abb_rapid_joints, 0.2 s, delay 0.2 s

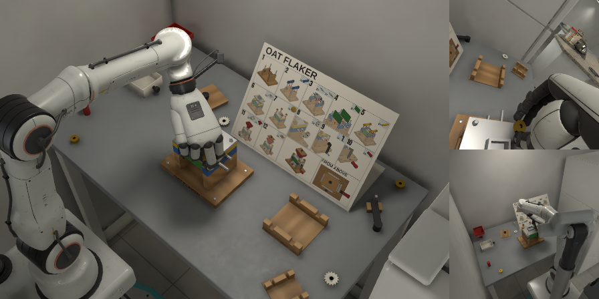R joints -4 2 106 -68 111 86, 479 -101 1008, 0 0 -100, -41 -91 0, 17, tips 16 44 177, 35 81 179, 10 83 178, -14 61 80, -31 60 72. Torso joints 418. Base. Camera -110 -724 2101, 45 43 -78, 67 -74 -2
MoveAbsJ [-3.7,2.2,106.0,-68.1,111.0,86.5], vmax, fine, tool0;
g_MoveTo 17.1;
Set_thumb [16.4,43.7,176.8];
Set_index [35.0,81.3,178.7];
Set_middle [10.2,82.8,178.2];
Set_ring [-14.2,61.2,79.5];
Set_little [-31.2,59.7,72.3];
Set_torso [417.8];
Set_base [0.0,0.0,0.0];

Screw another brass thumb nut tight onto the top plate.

MoveAbsJ [-3.6,2.3,105.8,-68.1,111.1,86.6], vmax, fine, tool0;
g_MoveTo 27.9;
Set_thumb [17.5,37.7,175.8];
Set_index [34.3,89.7,177.8];
Set_middle [10.2,90.5,177.2];
Set_ring [-14.2,60.2,81.5];
Set_little [-31.2,58.7,74.3];
Set_base [-0.1,-0.1,0.0];
